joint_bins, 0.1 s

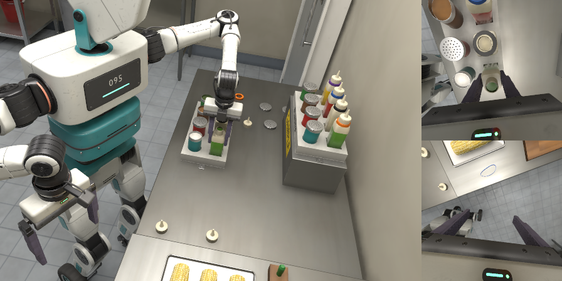R joints 108 76 -89 119 -77 103 -135, 360 -345 1057, 0 0 -100, 0 -100 0, 128. L joints 114 70 -120 129 -89 78 -5, 347 287 937, 1 -1 -100, 88 47 0, 47. Torso joints 388. Base. Camera 828 -559 1780, -39 64 -66, 80 59 11

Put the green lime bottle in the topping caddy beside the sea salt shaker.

128 128 128 128 128 128 128 255 128 128 128 128 128 128 128 121 128 128 128 128
